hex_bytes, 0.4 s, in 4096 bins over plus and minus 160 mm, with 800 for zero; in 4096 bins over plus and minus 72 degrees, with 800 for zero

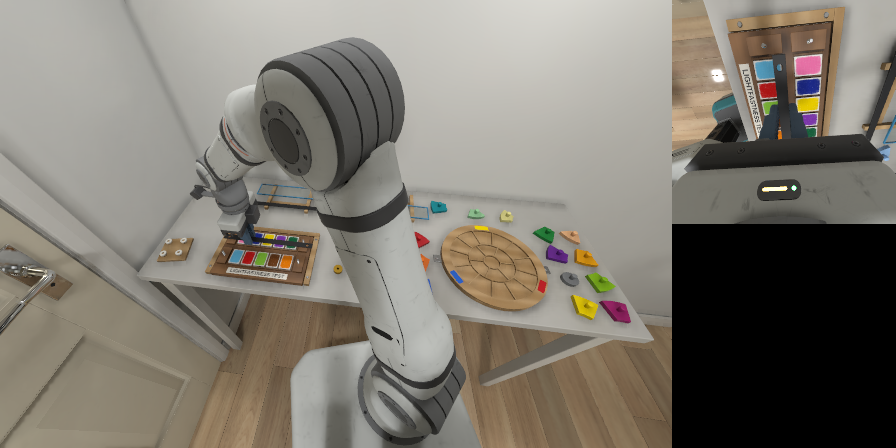R -232 531 417, 0 100 2, 13 -2 99, 14. Base. Camera 1444, 0 75 66, 100 0 0

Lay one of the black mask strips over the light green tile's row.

8F771F9558057F5801EA2800800800
